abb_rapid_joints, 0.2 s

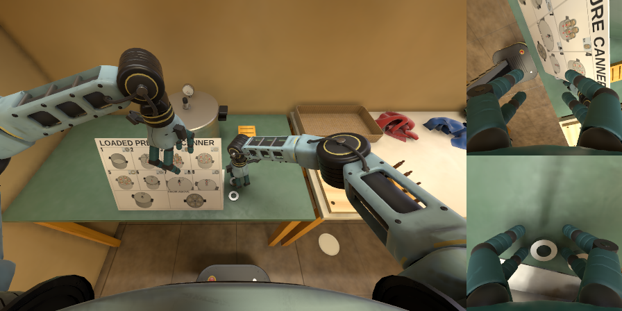R joints 74 4 -114 58 -91 61 37, 496 -23 19, -1 -1 -100, -94 -35 1, 49, tips 19 -33 131, 19 32 131, -19 32 131, -19 -32 131. L joints 89 49 -78 120 -85 100 52, 396 149 318, 0 0 -100, 94 -34 0, 54, tips 18 35 131, 19 -35 131, -19 -35 131, -19 35 131. Torso joints 751. Base. Head 0 53. Camera 129 1 683, 60 0 -80, 0 -100 0
T_ROB_R: MoveAbsJ [73.9,4.1,-114.3,58.2,-90.9,60.6,37.4], vmax, fine, tool0;
T_ROB_R: g_MoveTo 49.1;
T_ROB_R: Set_thumb [18.5,-33.1,130.9];
T_ROB_R: Set_index [18.6,32.2,131.2];
T_ROB_R: Set_middle [-18.6,32.1,130.9];
T_ROB_R: Set_ring [-18.6,-32.2,131.0];
T_ROB_L: MoveAbsJ [89.0,48.6,-77.7,119.9,-84.7,100.2,51.7], vmax, fine, tool0;
T_ROB_L: g_MoveTo 54.5;
T_ROB_L: Set_thumb [18.3,35.4,130.9];
T_ROB_L: Set_index [18.6,-35.3,130.7];
T_ROB_L: Set_middle [-18.6,-35.1,131.0];
T_ROB_L: Set_ring [-18.6,35.1,130.8];
Set_torso [751.3];
Set_base [0.0,0.0,0.0];
Set_head [0.0,53.0];

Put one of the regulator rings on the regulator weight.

T_ROB_R: MoveAbsJ [72.8,3.4,-114.6,56.5,-91.3,59.8,36.9], vmax, fine, tool0;
T_ROB_R: g_MoveTo 44.1;
T_ROB_R: Set_thumb [18.5,-32.6,130.9];
T_ROB_R: Set_index [18.6,31.0,131.2];
T_ROB_R: Set_middle [-18.6,30.0,130.4];
T_ROB_R: Set_ring [-18.6,-31.0,130.9];
T_ROB_L: MoveAbsJ [89.0,48.6,-77.7,119.8,-84.7,100.2,51.6], vmax, fine, tool0;
T_ROB_L: g_MoveTo 54.8;
T_ROB_L: Set_thumb [18.3,35.5,130.9];
T_ROB_L: Set_index [18.6,-35.5,130.8];
T_ROB_L: Set_middle [-18.6,-35.3,131.0];
T_ROB_L: Set_ring [-18.6,35.4,130.9];
Set_head [-0.1,53.0];
